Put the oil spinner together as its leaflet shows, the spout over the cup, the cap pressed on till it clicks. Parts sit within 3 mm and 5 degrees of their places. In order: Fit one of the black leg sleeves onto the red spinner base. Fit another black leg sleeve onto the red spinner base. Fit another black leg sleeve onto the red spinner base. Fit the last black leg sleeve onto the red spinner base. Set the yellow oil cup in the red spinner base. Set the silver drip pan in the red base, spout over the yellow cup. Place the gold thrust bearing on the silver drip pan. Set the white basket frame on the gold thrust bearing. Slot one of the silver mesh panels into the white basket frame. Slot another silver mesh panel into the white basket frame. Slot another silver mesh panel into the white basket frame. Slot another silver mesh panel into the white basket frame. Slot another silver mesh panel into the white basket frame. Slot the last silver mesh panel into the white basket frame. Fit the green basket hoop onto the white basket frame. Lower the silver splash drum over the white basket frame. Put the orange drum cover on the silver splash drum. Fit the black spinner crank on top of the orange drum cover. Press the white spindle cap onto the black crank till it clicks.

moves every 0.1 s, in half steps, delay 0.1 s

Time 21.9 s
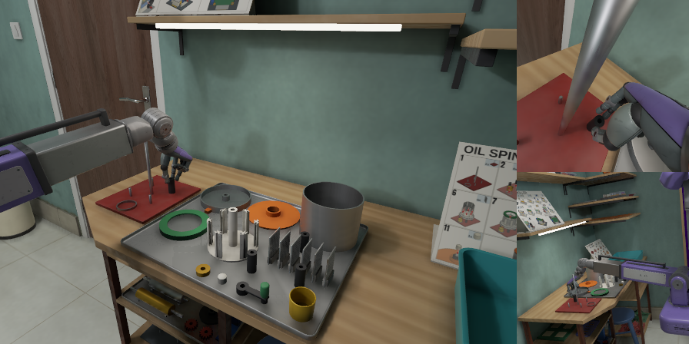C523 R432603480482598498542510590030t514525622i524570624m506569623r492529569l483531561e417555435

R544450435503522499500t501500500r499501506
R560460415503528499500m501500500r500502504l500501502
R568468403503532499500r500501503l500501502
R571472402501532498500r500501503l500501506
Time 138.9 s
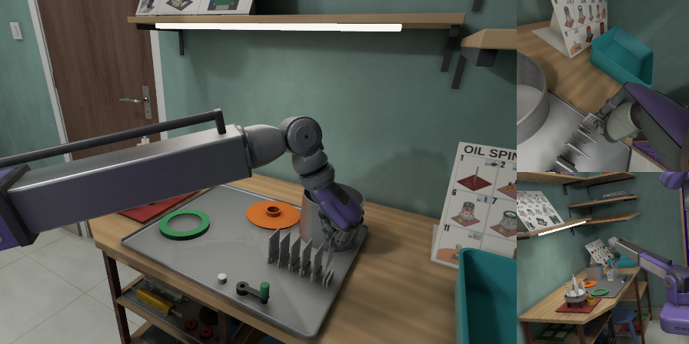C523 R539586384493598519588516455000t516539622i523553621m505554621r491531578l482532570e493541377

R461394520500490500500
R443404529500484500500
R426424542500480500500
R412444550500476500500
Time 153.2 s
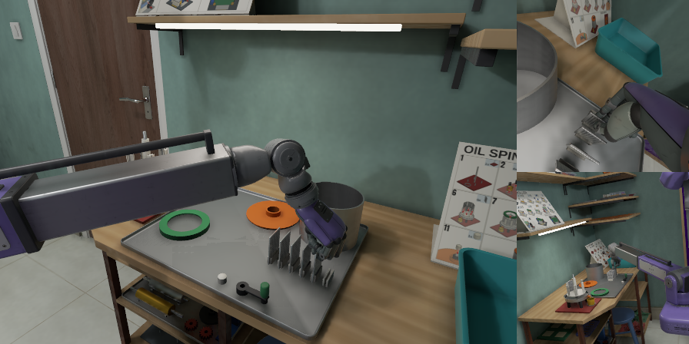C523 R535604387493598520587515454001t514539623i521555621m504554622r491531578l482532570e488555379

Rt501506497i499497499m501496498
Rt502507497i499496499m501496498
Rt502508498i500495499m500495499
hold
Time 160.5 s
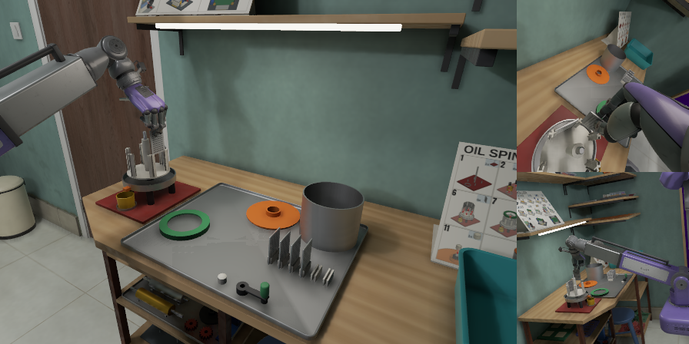C523 R427565469495598518591512460000t515539622i521553621m505552622r491531578l482532570e392522448

R499546497
R499556497
R499562497
R501552496
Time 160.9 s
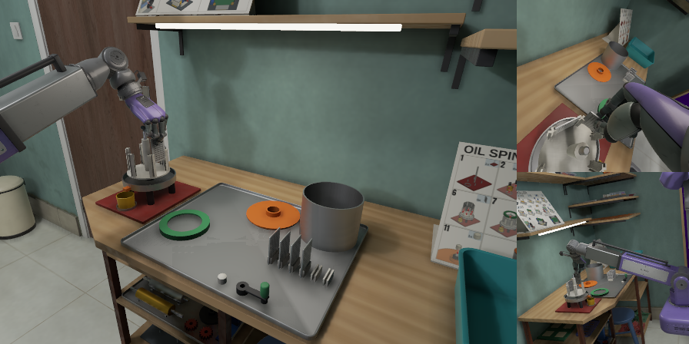C523 R427574469496598518591511460000t515539622i521553621m505552622r491531578l482532570e391532447

R501536498
R501518498
R499506497
hold
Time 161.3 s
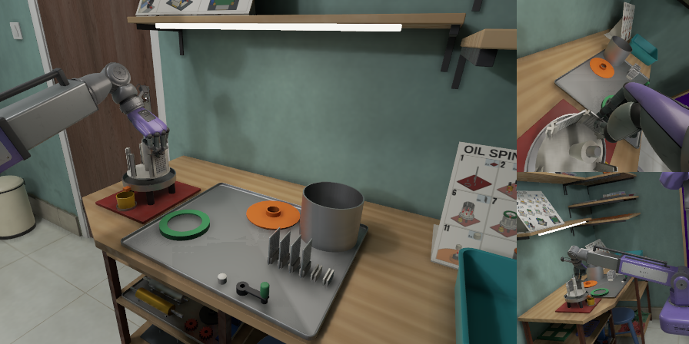C523 R427581469496598518591511460000t515539622i521553621m505552622r491531578l482532570e391536447

hold
hold
Rt499490500i500508502m500510502
Rt498485498i500512502m500508500
Rt498483498i499512502m500508500
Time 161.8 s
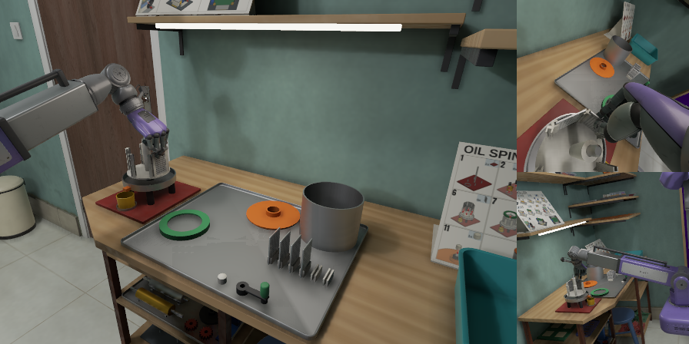C523 R427581469496598518591511460013t514532622i521560622m504559623r491531578l482532570e391536447

Rt500497500i500503501m500503500
Rt501506501i500497499m500500501
Rt501509501i501495499m500499500
hold
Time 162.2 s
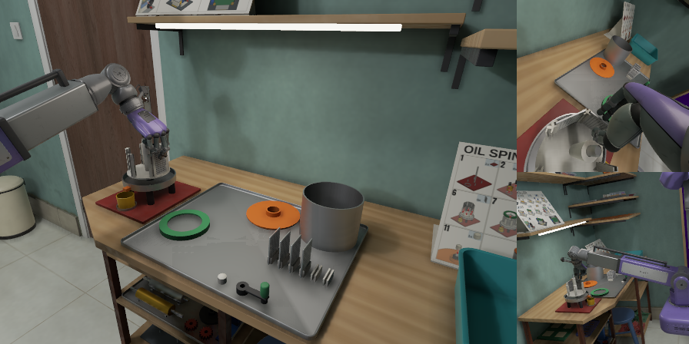C523 R427581469496598518591511460016t514531622i521561622m504561623r491531578l482532570e391536447

Rt500503500i500498500
hold
Ri500500501
hold
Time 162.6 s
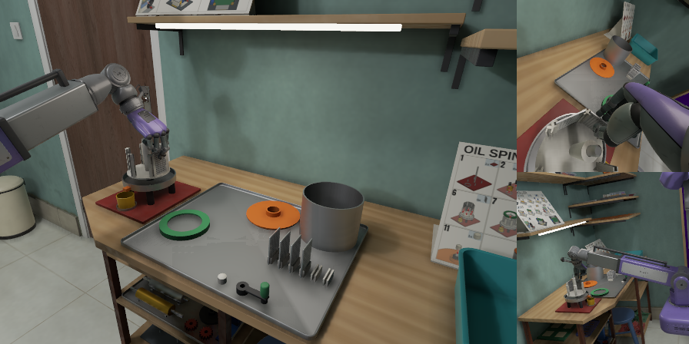C523 R427581469496598518591511460012t514533622i521560622m505560623r491531578l482532570e391536447

hold
R501494498
R501486496
R504472495
R510462491
R528462476
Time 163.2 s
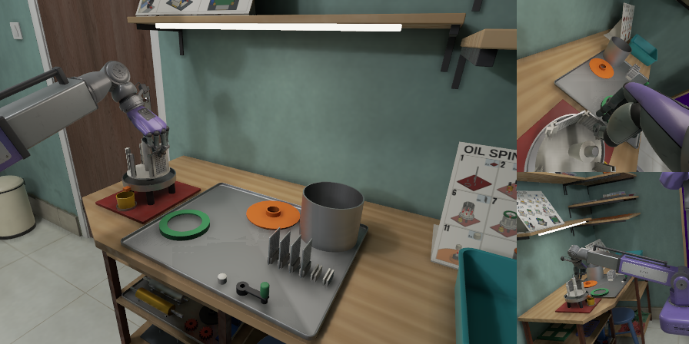C523 R428578469496598518591511460012t514533622i521560622m505560623r491531578l482532570e392533447

R548470460497502501500
R571490443
R585506433497502501500
R594514425497504503500
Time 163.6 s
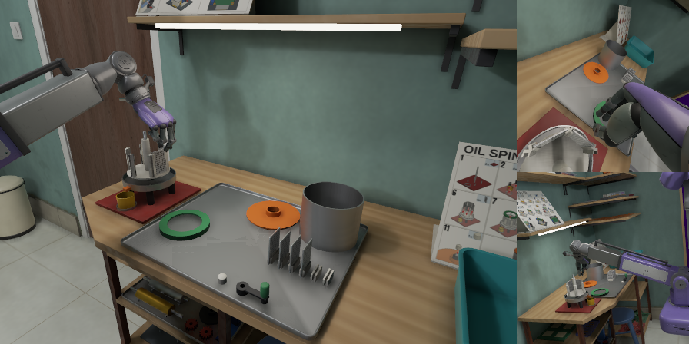C523 R438573461495598516590512459012t514533622i521560622m505560623r491531578l482532570e403530439

R595516423497504503500
R597518424497504503500
R597516424
R594516425497504501500
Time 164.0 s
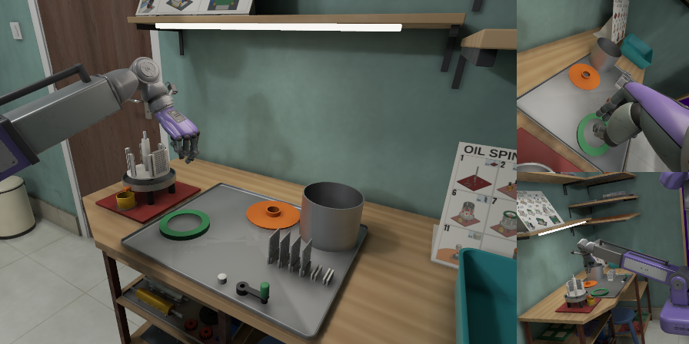C523 R457577446492599515589513457012t514533622i521560622m505560623r491531578l482532570e420532428

R594514425496504501500
R594516425495504502500
R594514425
R594514425497502501500
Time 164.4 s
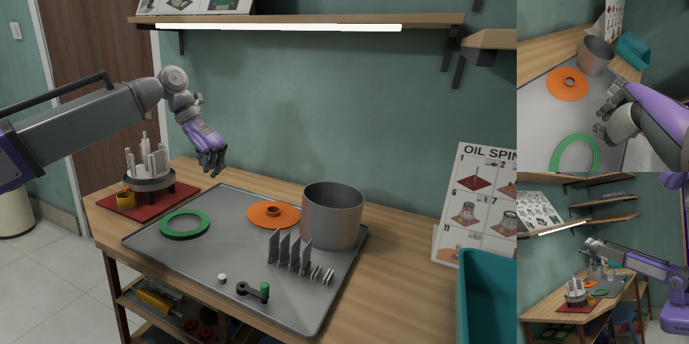C523 R475580432491599513588514454012t514533622i521560622m505560623r491531578l482532570e438535418

R594512425497504501500
R594512427497504501500
R594512425497504501500
R595510423496502501500
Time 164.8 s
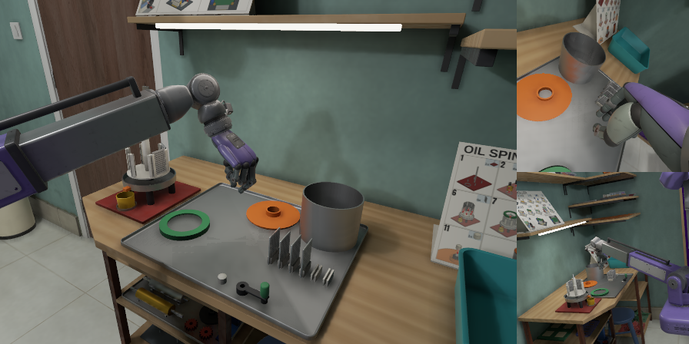C523 R497584415489599511586515452012t514533622i521560622m505560623r491531578l482532570e456537407

R594508425496502501500
R593508429497502501500
R591510428497504501500
R582514436497504501500
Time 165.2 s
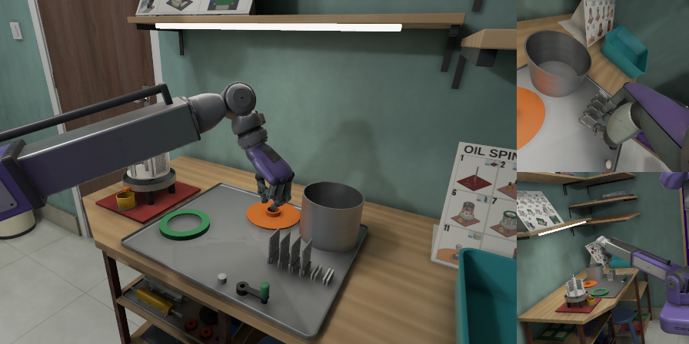C523 R513585403487599510586516451012t514533622i521560622m505560623r491531578l482532570e474538397

R571518443
R556524456
R539528467498500499500
R521526482
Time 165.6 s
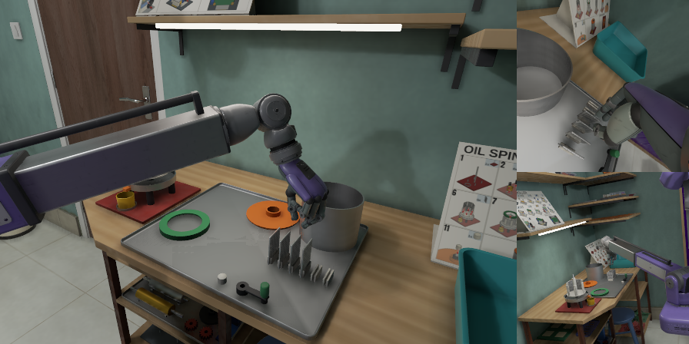C523 R528591392487599509585516450012t514533622i521560622m505560623r491531578l482532570e486542390

R510520491
hold
hold
R498498499
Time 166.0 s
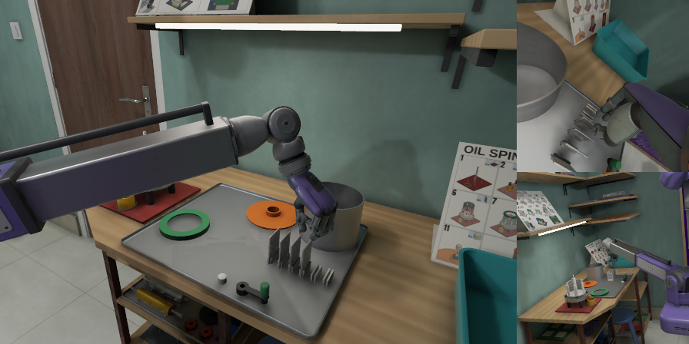C523 R529594391487599508585515449012t514533622i521560622m505560623r491531578l482532570e487544389

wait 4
R496496501
hold
hold
hold
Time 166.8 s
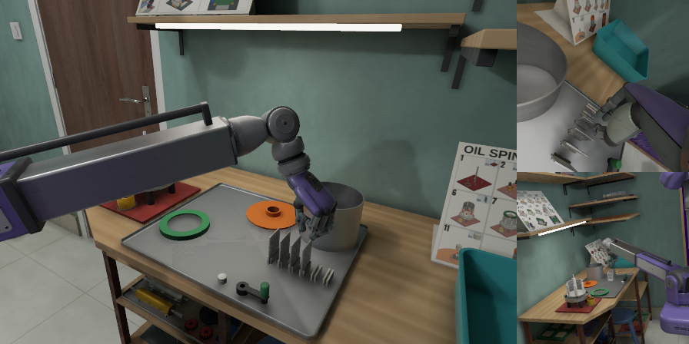C523 R529593391487599508585515449012t514533622i521560622m505560623r491531578l482532570e486544389

R500506500
R500516500
R501528498500498500500
R501536498500496500500
